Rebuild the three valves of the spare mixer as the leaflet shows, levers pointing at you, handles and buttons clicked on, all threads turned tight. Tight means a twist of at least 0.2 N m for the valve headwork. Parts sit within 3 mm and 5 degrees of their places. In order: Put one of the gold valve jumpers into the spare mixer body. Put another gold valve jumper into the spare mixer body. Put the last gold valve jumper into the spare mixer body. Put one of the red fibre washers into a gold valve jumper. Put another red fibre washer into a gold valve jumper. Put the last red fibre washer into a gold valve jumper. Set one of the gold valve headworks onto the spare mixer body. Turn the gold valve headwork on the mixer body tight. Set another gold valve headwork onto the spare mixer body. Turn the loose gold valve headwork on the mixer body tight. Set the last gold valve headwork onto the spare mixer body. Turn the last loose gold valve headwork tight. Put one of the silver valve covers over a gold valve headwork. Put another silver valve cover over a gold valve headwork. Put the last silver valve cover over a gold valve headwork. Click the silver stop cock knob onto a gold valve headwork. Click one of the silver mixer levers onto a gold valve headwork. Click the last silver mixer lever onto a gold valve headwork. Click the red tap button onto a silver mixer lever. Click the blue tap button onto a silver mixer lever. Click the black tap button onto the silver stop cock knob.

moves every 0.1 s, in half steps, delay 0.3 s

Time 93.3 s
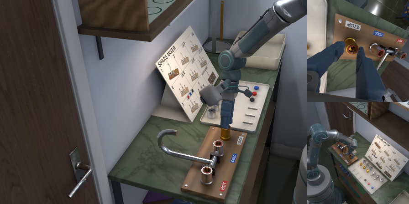C533 R553710522488595472461469413036e617582501

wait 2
R502488496
R503478499
R505466516503500499500
R512464539504500497500
R520476572506500496500
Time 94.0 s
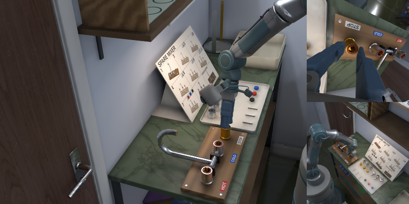C533 R553709521488595472461469413036e617582501

R527494598509500496500
R531508614512500495500
R531512616514500494500
R531512616514500494500
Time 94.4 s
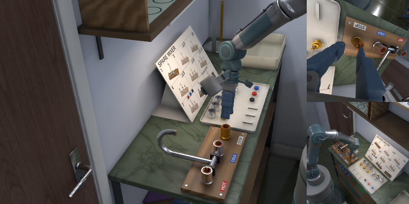C533 R556703531489596475461473412036e620581501

R531512618514500494500
R531512616514500494500
R529514613513500496500
R526514600513500496500
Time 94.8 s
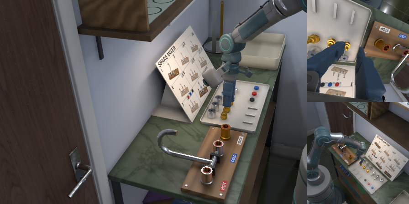C533 R562706555493598483459481410036e618584510

R522514582511500496500
R515514555508500497500
R509512531505500498500
R504506511
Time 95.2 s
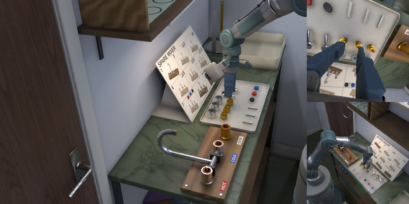C533 R567709576496599490459490409036e617589520

R501500503
hold
hold
hold
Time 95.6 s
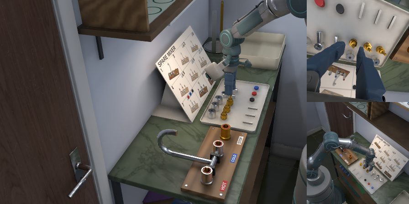C533 R568711582497600493459492409036e616591525

hold
R500498496
hold
hold
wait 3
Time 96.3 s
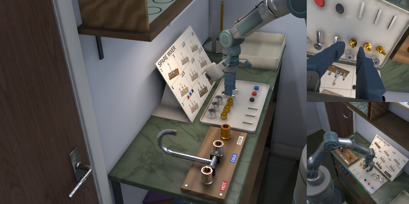C533 R568711582497600493459493409036e616591524

hold
R504506497
R508516497
R509524496
R506526496
R504526497
R503524499
R503524499
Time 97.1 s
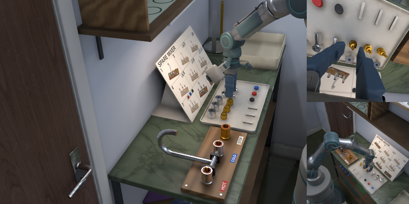C533 R569714582497600493459493409036e615592525

R504526497
R503528499
R502526501
hold
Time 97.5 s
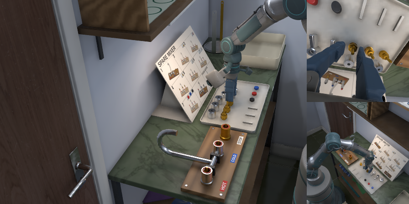C533 R570720582497600493459493409036e614594527

R501504498
hold
hold
hold
